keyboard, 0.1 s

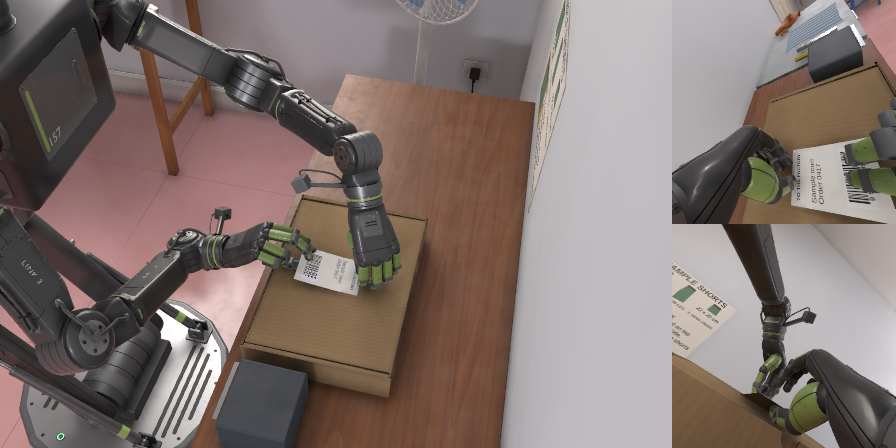R -55 948 797, 91 33 -24, 32 -94 -9, 25, tips 15 25 125, 24 65 125, 7 65 125, -10 41 65, -21 39 59. L 48 965 771, -1 100 5, -27 -5 96, 10, tips 16 -34 124, 21 -59 125, 4 -60 125, -13 -60 122, -28 -62 109. Base. Camera 1041, 0 73 68, 100 0 0

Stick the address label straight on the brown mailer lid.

R> a8 r2 w2 z5 thumb 0 -2 0 index 0 3 0 middle 0 2 0
